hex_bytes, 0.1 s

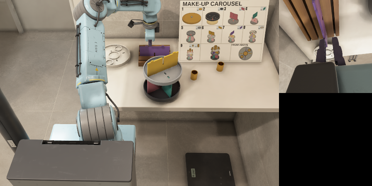R 29 869 1111, 0 100 0, -2 0 -100, 15. Camera 996, -2 75 66, 100 3 0

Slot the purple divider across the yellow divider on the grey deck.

8037ED8077F881280FCAA
